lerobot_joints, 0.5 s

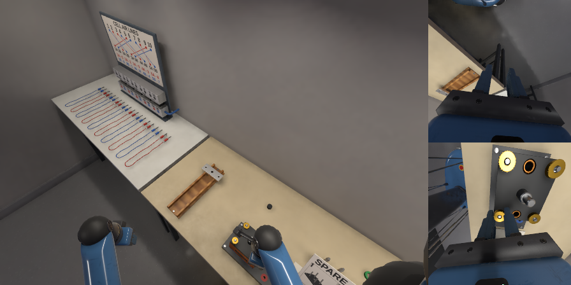R joints -11 -27 122 0 -96 132, 267 -178 936, 0 0 -100, 86 -51 0, 22. L joints 15 -16 126 4 -101 -20, 360 274 1001, 18 -3 -98, 11 99 -1, 34. Torso joints 841. Base. Camera 107 -8 1765, 67 -7 -74, -11 -99 0
{"right_j1.pos": -11.1, "right_j2.pos": -26.5, "right_j3.pos": 122.4, "right_j4.pos": 0.2, "right_j5.pos": -95.6, "right_j6.pos": 131.6, "right_grip.pos": 24, "left_j1.pos": 15.0, "left_j2.pos": -15.6, "left_j3.pos": 125.9, "left_j4.pos": 4.3, "left_j5.pos": -100.7, "left_j6.pos": -20.3, "left_grip.pos": 36, "t1.pos": 840.6, "forward.pos": 0.0, "left.pos": 0.0, "turn_left.pos": 0.0}

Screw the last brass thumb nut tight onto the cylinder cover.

{"right_j1.pos": -11.3, "right_j2.pos": -26.4, "right_j3.pos": 122.1, "right_j4.pos": 0.0, "right_j5.pos": -95.4, "right_j6.pos": 166.4, "right_grip.pos": 36, "left_j1.pos": 14.9, "left_j2.pos": -15.5, "left_j3.pos": 125.9, "left_j4.pos": 4.3, "left_j5.pos": -100.7, "left_j6.pos": -20.2, "left_grip.pos": 36, "t1.pos": 840.5, "forward.pos": 0.0, "left.pos": -0.1, "turn_left.pos": 0.0}
